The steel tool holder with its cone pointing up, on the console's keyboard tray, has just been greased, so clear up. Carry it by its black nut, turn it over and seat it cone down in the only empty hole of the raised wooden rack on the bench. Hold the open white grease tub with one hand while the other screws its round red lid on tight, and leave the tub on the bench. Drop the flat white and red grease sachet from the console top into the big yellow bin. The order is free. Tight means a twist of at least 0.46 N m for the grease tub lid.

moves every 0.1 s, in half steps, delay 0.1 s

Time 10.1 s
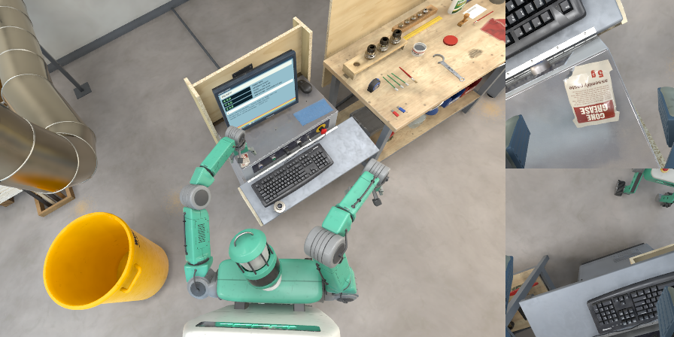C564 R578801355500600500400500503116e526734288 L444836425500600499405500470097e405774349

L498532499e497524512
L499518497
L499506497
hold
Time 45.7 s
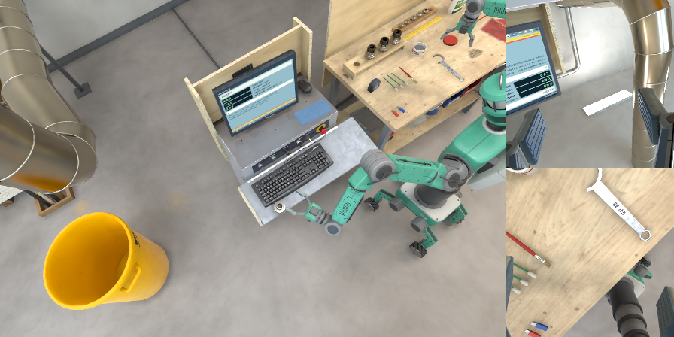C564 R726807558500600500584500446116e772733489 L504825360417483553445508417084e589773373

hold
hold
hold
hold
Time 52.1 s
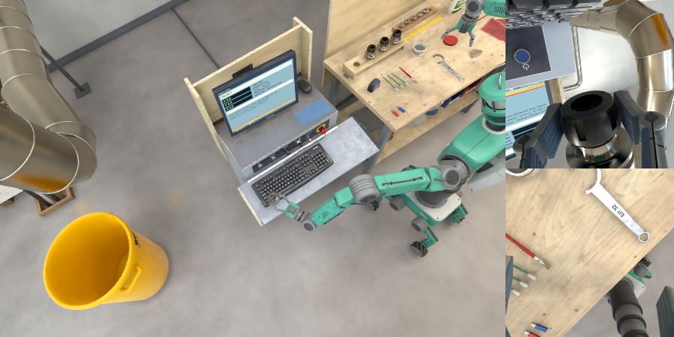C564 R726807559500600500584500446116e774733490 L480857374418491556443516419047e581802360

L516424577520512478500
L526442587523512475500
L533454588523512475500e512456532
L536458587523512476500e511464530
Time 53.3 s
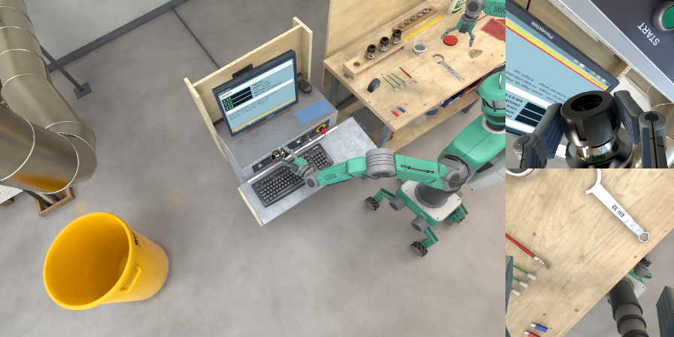C564 R726807559500600500584500446116e774733490 L497832428433503574458581458047e593770374

L542466578520510473500
L544466578519510472500
L542468574517510472500
L544470573517510472500
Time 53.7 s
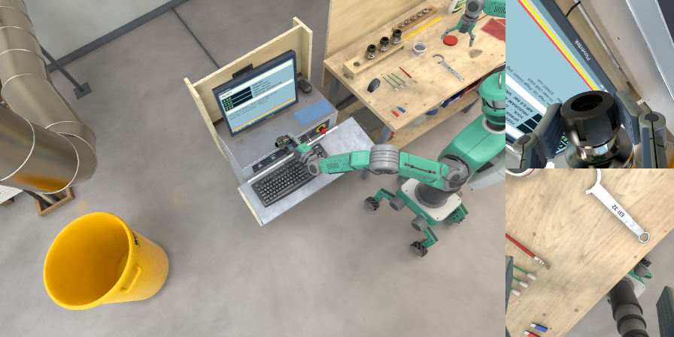C564 R726807559500600500584500446116e774733490 L504827445439506579476593474047e595766376

L545470571517508472500
L545470571517508472500
L546472568517508472500
L546474566515508471500e501500519
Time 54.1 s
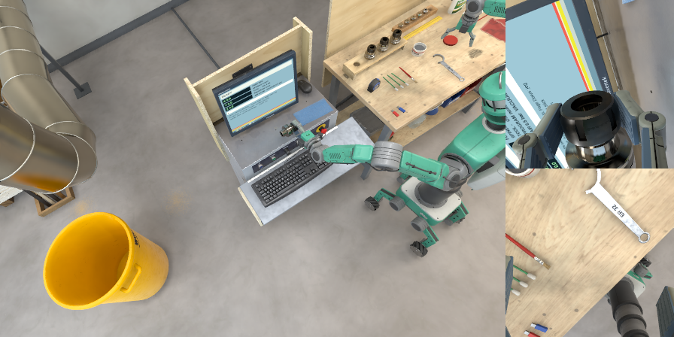C564 R726807559500600500584500446116e774733490 L512823459445509583495599486047e597763378

L548476566515508471500e499500520
L550476565515510471500e498502518
L549478563514508469500e495506517
L549478563514508469500
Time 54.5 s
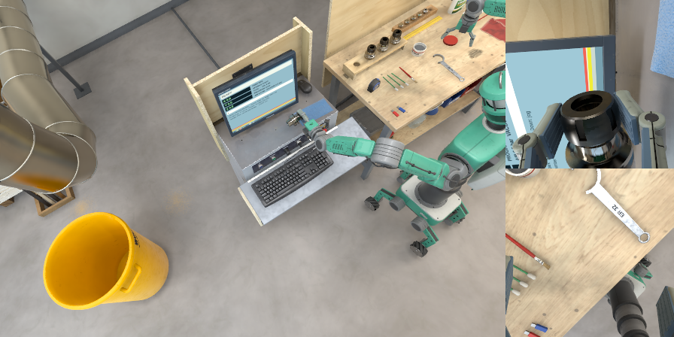C564 R726807559500600500584500446116e774733490 L522820475454511588522598499047e598762380

L553478562512508470500
L554480559512508470500
L556480558512506470500
L556482558512506468500
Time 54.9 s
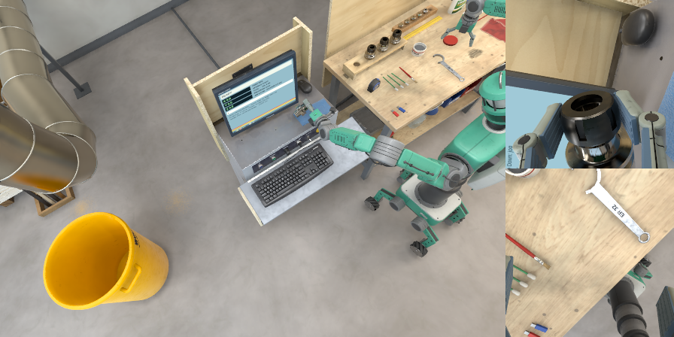C564 R726807559500600500584500446116e774733490 L533817489462513591546589507047e598762383

L560484559512506468500
L561486556510506469500
L561488556509506467500
L563486556509508467500
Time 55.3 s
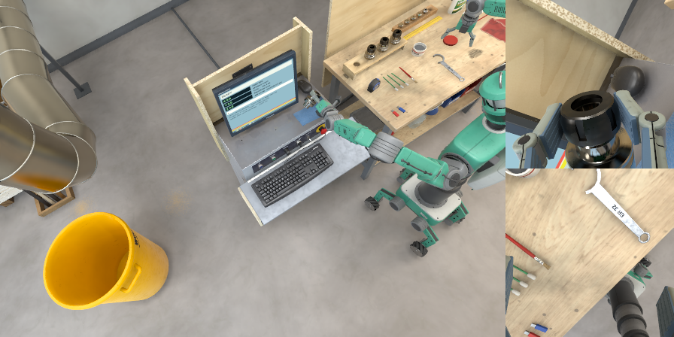C564 R726807559500600500584500446116e774733490 L544816502469515594568573511047e598763386

L565488555507506468500
L566490552507506468500
L570492551507506466500
L569494549507506466500
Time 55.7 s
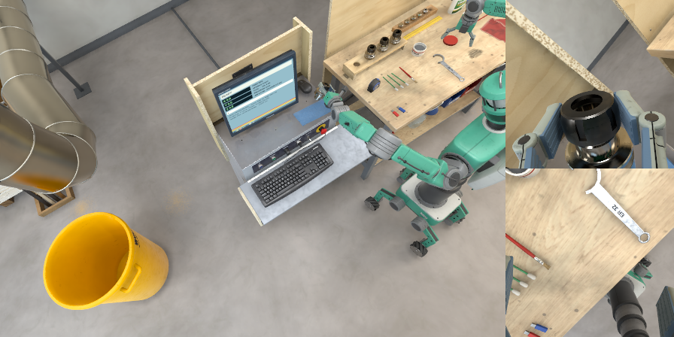C564 R726807559500600500584500446116e773733490 L557815514478516596585551511047e597765391

L570492551507506466500
L570492551507506466500
L569494549507506466500
L569494547507506466500e493526534
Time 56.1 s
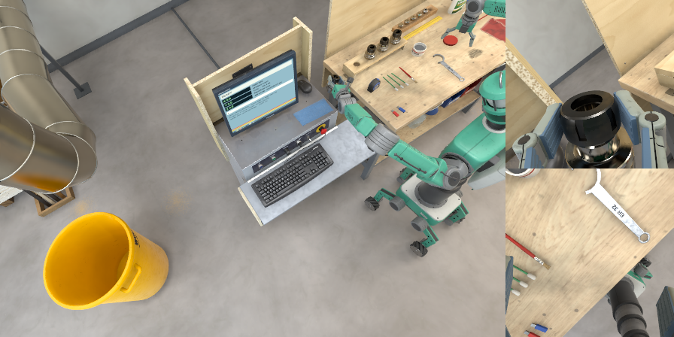C564 R726807559500600500584500446116e773733490 L572816526487517598596526508047e597767398

L566494546505504466500e493528534
L554492538503504473500e495524532
L541492525504504482500e496518525
L523490511503502490500e497514514
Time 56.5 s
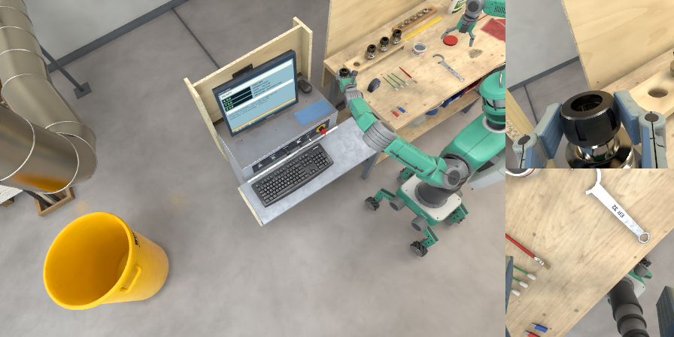C564 R726807559500600500584500446116e773733489 L584816535494516599600503505047e597771404

hold
hold
hold
hold
hold
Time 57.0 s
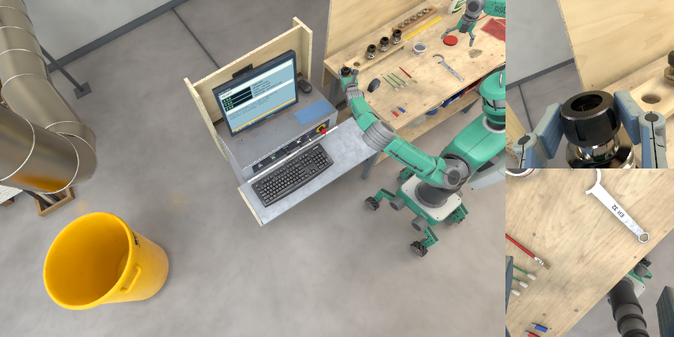C564 R726807559500600500584500446116e773733489 L585816536495516599600500505047e597772405

L505492496
hold
L507492495
L505492496
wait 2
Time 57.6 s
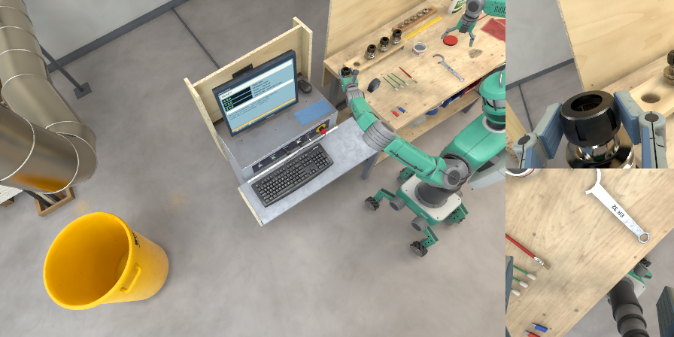C564 R726807559500600500584500446116e773733489 L585816536495516599600500505047e597772405

L520494520503502501500
L536496546506504500500
L553500570508506499500
L560502580509508501500
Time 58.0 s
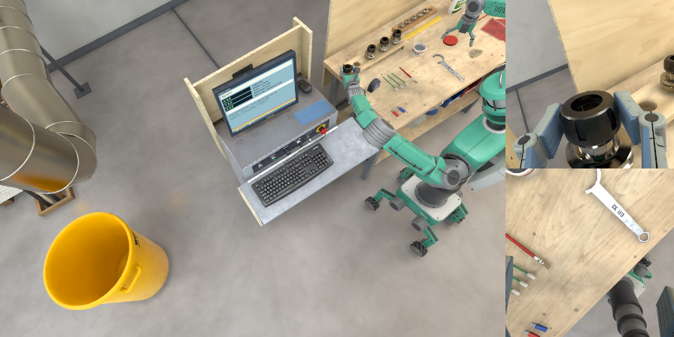C564 R726807558500600500584500446116e773733489 L588816541497513599600500503047e598773410

L563502583511508502500
L563502583511508500500
L565502583511508500500
L561502580509508501500e528566575
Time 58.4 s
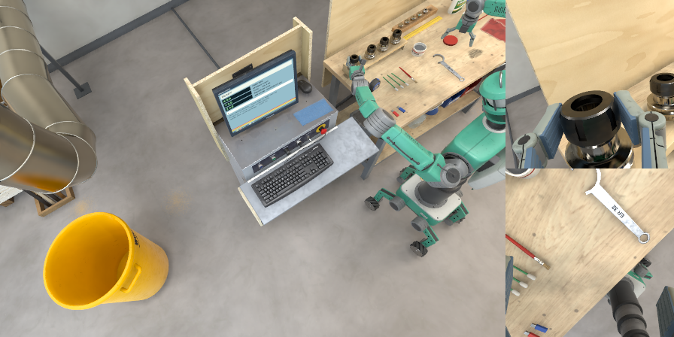C564 R726807559500600500584500446116e773733489 L602819562503506600600500497047e603781426

L553504570509508501500e527570567
L540508556507506502500
L524518536
L511524519502500499500
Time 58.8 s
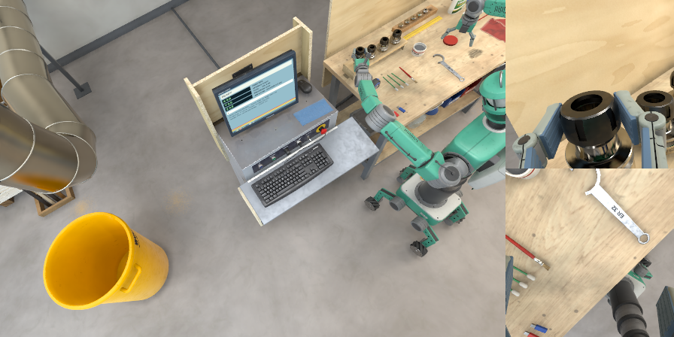C564 R726807559500600500584500446116e773733489 L611822576508501600600501492047e609794440

L504524505502500499500
L501520497
L502520493
L504520492
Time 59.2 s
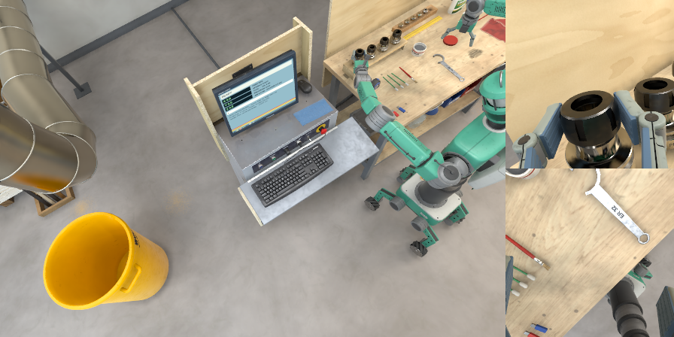C564 R727807559500600500584500446116e774733489 L612829579508500600600501492047e611800444

L504522494
L502520495
L500508494
L502498493
